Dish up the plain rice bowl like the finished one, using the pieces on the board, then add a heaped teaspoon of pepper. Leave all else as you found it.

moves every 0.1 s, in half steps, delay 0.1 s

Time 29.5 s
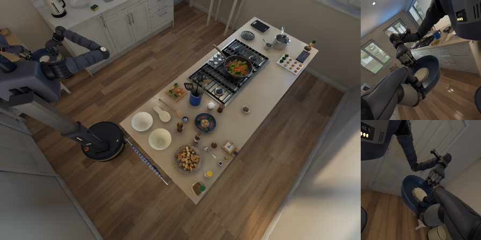C565 R254733510477597493407476472000t515540624i520554626m503555625r487559621l473550609e357722502 L208733498524597506405525479000t514460624i517447626m504445625r487443622l472450609e145752450

B544498459
L502498500 B546498456
B549498456
R504498501 B551498454
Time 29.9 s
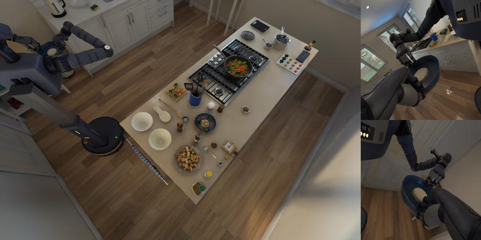C565 R265733532476597497404476486000t515540624i520554626m503554625r487559621l473550609e365722508 L218733527525597502403525493000t514460624i517447626m504445625r487443622l472450609e148752484

Rm501495498 B554497450
B556497448
B558497448
B560497446
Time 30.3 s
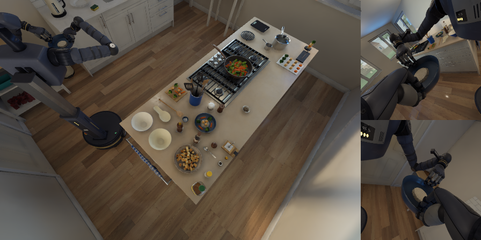C565 R278733551476597500403476500000t515540624i520554626m503555625r487559621l473550609e375722514 L231733552525597498403525507000t514460624i517447626m504445625r487443622l472450609e157752525

L502498500 B562497443
B563496442
B565496440
B567496440
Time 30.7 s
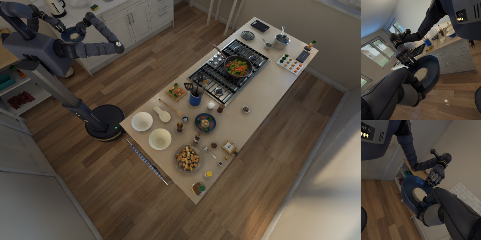C565 R299733572476597504405476518000t515540624i520554626m503555625r487559621l473550609e387722518 L252733582524597494406525524000t514460624i517447626m504445625r487443622l472450609e175752569

B568496440
B569496437
B570495436
B571495435
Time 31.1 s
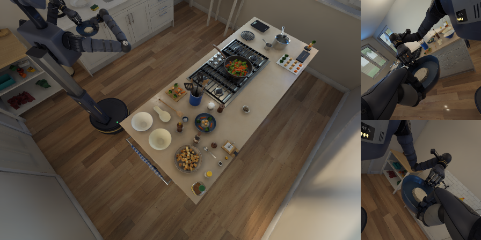C565 R325733591477597509410476536000t515540624i520554626m503555625r487559621l473550609e401722521 L281733610522597489413525542000t514460624i517447626m504445625r487443622l472450609e202752612

L503498497 B572495435
B573495435
B573495434
B573495434
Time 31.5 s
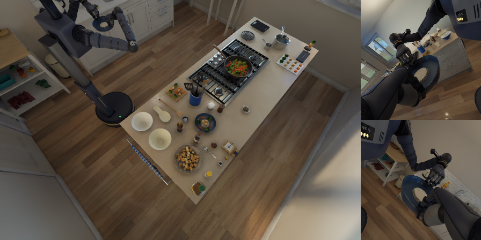C565 R360733606480597514421476556000t515540624i520554626m503555625r487559621l473550609e415722521 L322733635519597484425525561000t514460624i517447626m504445625r487443622l472450609e240752650

B574495434
B574495434
B574495434
Lt505477490i502516493 B573495434
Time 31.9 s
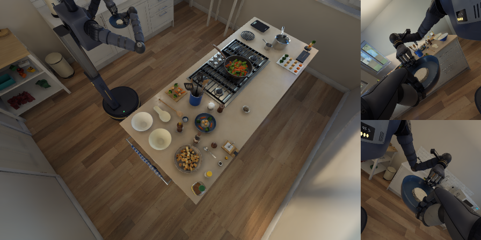C565 R390733612483597517432476569000t515540624i520554626m503555625r487559621l473550609e430722517 L357733647516597481437525574000t514460624i517447626m504445625r487443622l472450609e286752681

B573495434
B573495435
Li503517493l502501500 B573495436
B572495437
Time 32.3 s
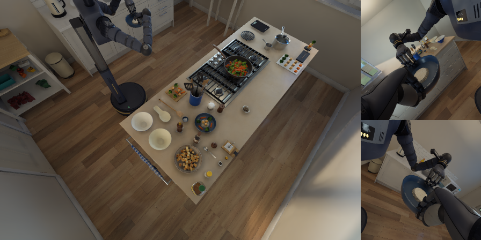C565 R424733612487597521448476582000t515540624i520554626m503555625r487559621l473550609e444722510 L400733653512597478454525585000t513460624i517447626m504445625r487443622l472450609e337752701

B570495438
Li502516493l499500500 B569496440
B569496442
Li500513494 B568496442
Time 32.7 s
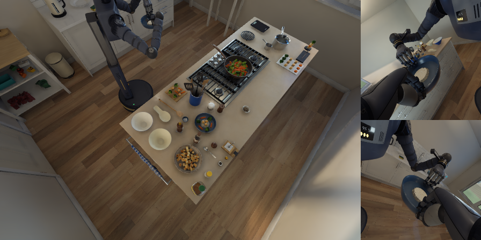C565 R460733604492597523468476591000t515540624i520554626m503555626r487559621l473550609e455722502 L445733649507597476474525593000t518461624i526448626m504446625r487443622l473451609e388752710

Li496507497 B566496442
B564496444
Li497510496 B563497446
B561497448
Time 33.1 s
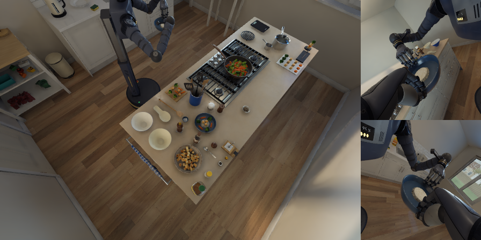C565 R488733592496597524485476596000t515540624i520554626m503555626r487559621l473550609e464722492 L482733639502597475492525597000t517460624i523446626m504445625r487443622l472450609e437752709

Lt501477490i498512495 B559497449
B557497450
B555497453
B553498455
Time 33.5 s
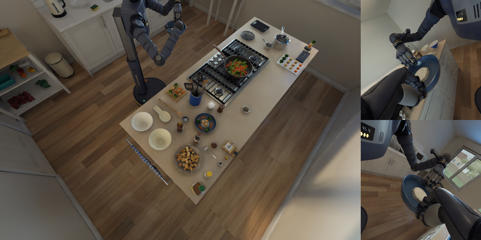C565 R507733578500597524499476597000t515540624i520554626m503555626r487559621l473550609e470722482 L508733626498597475506525597000t517460624i523447626m504445625r487443622l472450609e479752700

B551498457
B548498458
B545498460
B543499464
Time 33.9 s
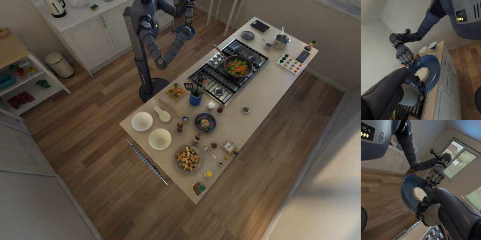C565 R526733561503597524514476596000t515540624i520554626m503555626r487559621l473550609e474722473 L534733608495597476521525595000t517460624i523447626m504445625r487443622l472450609e513752687

B541499466
R498498501 Lt500477490r501504498 B538499467
Rr500497499 B535499469
B532499473
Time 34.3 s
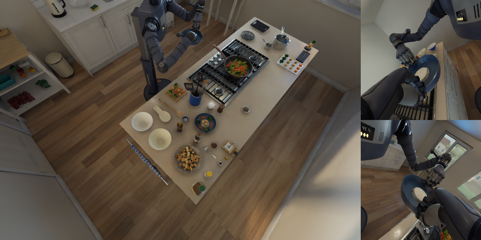C565 R536733550505597524523476594000t515540624i520554626m503555626r487559621l473550609e477722465 L549733596492597476529525592000t516460624i523447626m504445625r487443621l472450609e539752674

B529499476
B526500478
B523500481
L497498503 B521500482
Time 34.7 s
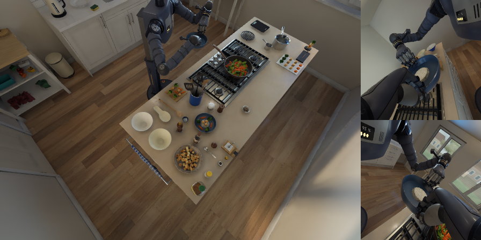C565 R543733540507597523530475592000t515540624i520554626m503555626r487558621l473550609e478722460 L559733585491597477536525590000t516460624i523447626m504445625r487443621l472450609e555752664

B518500484
B514500487
R498498501 B510500489
B507500491
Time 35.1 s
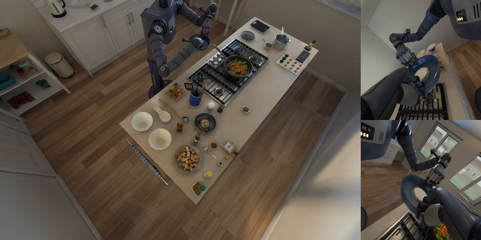C565 R548733534508597523533476591000t515540624i520554626m503555626r487558621l473550609e479722457 L565733579490597477539525589000t516460624i523447626m504445625r487443621l472450609e564752658

R495496503 B504500494
L497496503 B502500496
B500500491
B500500480
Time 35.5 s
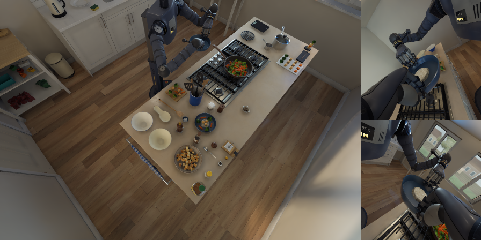C565 R547733533509597523535476590000t515540624i520554626m503555626r487558621l473550609e478722456 L566733577489597477541525588000t516460624i523447626m504445625r487443621l472450609e566752656

B500500468
L497498495 B500500458
R495498495 B500500449
B500500441
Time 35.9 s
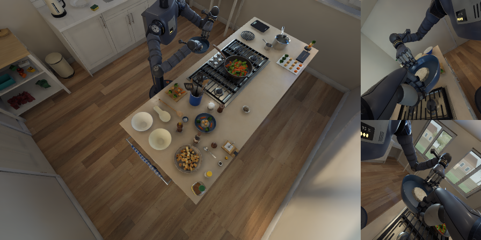C565 R540733524511597522545476586000t515540624i520554626m503555626r487558621l473550609e462722456 L563733565487597479551525582000t516460624i523447626m504445625r487443621l472450609e573752643

B500500435
R498498500 L498498501 B500500429
B500500425
L498498500 B499500423
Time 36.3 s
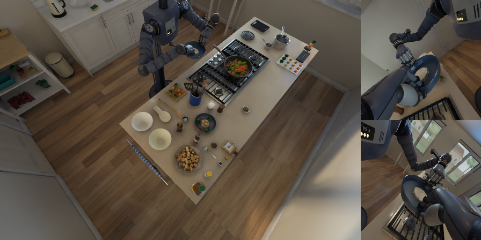C565 R523733509516597519562476574000t515540624i520554626m503555626r487558621l473550609e433722460 L555733545483597482567525570000t516460624i523447626m504445625r487443621l472450609e581752619

B499500423
L498496501500500500500t499477490i497513495 B500500424
B500500427
B500500432
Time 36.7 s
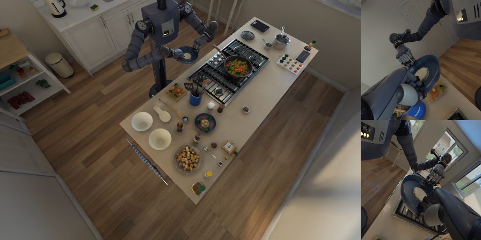C565 R502733498520597515578475558000t515540624i520554626m503555625r487558621l473550609e403722471 L541733525479597487582525552000t515460624i522447626m504445625r487443621l472450609e584752592

B500500438
B500500446
L501498502 B499500455
Rt502522490i500485493 B499500465
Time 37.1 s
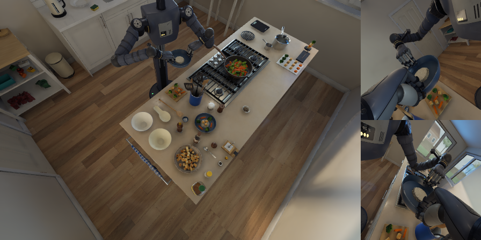C565 R485733493522597511586475544000t515540624i520554626m503555625r487558621l473550609e383722484 L529733514477597491589525538000t515460624i521447626m504445625r487443621l472450609e582752572

L503498505i499514494 B500500476
R503498503 B500500487
Ri499486494
R504498501
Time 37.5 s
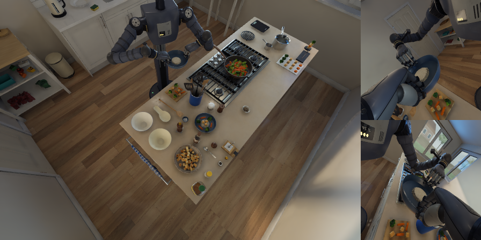C565 R481733493522597510588475540000t515540624i521554626m503555625r487558621l473550609e378722488 L525733511477597492591525533000t515460624i522447626m504445625r487443621l472450609e581752567

L501498502
hold
hold
hold
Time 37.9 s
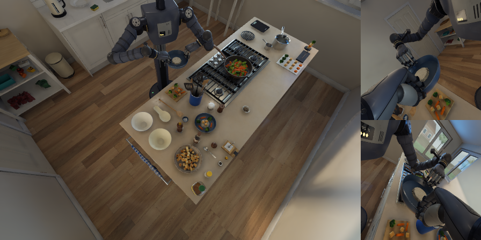C565 R481733493522597510588476540000t515540624i522554626m503555625r487558621l473550609e378722488 L525733511477597491591525533000t515460624i522447626m504445625r487443621l472450609e581752567

hold
hold
R509506504 L511506505
R519518506 L525516506500500498500
R536532513500502502500 L543530508500502498500
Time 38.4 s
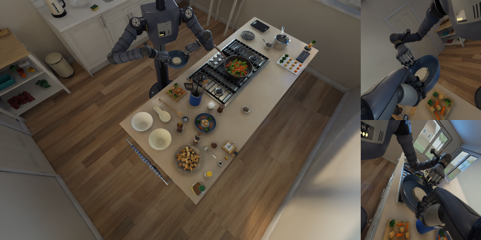C565 R483734493522597510588475540000t515540624i522554626m503555626r487558621l473550609e380723487 L527734512477597491591525533000t515460624i522447626m504445625r487443621l472450609e582752569

R551542518500506502500 L559542512500504500500
R565552521500506500500 L573554513500506500500
R575560524500506500500 L581562515500506498500
R576564526500508500500 L583564515500506498500e525492569
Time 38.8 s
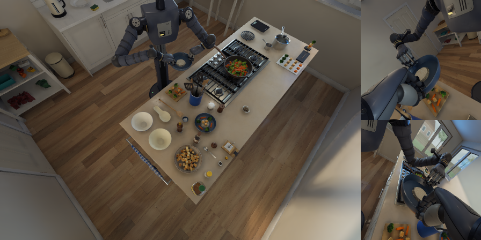C565 R495745497522597510590476537000t515540624i522554626m503555626r487558621l473550609e390730484 L540745514477597492592525530000t515459624i522446626m504445626r487443621l472450609e585755582

R574564525498508500500 L583562515500506500500e526484564
R574562525498508500500 L583562515500506500500
R576564526500508500500 L583562515500506498500
R577564524500506500500 L583562513500508498500
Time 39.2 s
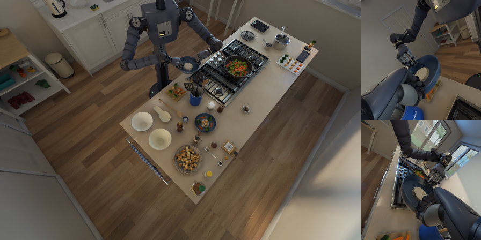C565 R514761503522597508592476531000t515540624i522554626m503555626r487559621l473550609e405739484 L560761517476597493594525525000t515459624i522446626m504445626r487442621l472450609e588753593

R575564524498506500500 L581562513500508498500e519478525
R574562525498508500500 L581564513500506498500e520474519
R576562526500508500500 L583562515500506498500t501477489e513484507
R576564526500508500500 L581562515500506498500e513484499
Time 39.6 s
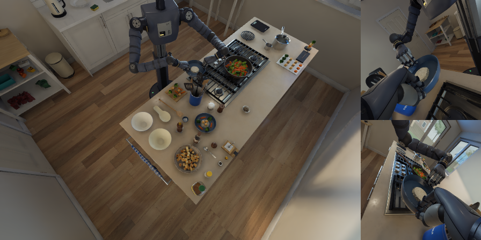C565 R529773508523597507593476528000t515540624i522555626m503555626r487559621l473550609e420747487 L575773519476597495595525520000t515459624i522446626m504445626r487442621l472450609e591749596

R574564525498508500500 L581562513500506498500e516478491
R574562525499508498500 L579560512500506498500e511482480
R570564525500508500500 L575558511500506498500
R555562519500506500500 L561560510500506498500
